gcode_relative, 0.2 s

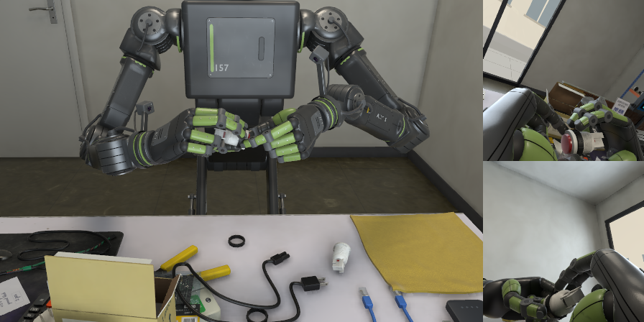R 495 -19 242, 0 98 -22, 56 18 81, 34, tips 15 22 125, 23 71 125, 6 71 126, -10 40 66, -22 39 59. L 496 2 239, 8 -95 -30, -99 -4 -14, 15, tips 16 -26 124, 15 -66 125, 7 -45 63, -10 -43 56, -22 -42 51. Camera 1144 -31 499, -91 3 -42, 3 100 1

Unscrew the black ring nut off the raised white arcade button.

T1 G91 G1 X0.0 Y-0.1 Z0.1 A-0.1 B-3.8 C1.0 S26.5
T1 M100 (thumb) 0.1 3.5 0.0
T1 M100 (index) 0.0 -2.8 0.0
T1 M100 (middle) 0.0 -2.6 0.0
T2 G91 G1 X0.0 Y0.0 Z-1.0 A0.2 B3.3 C-0.8 S0.2
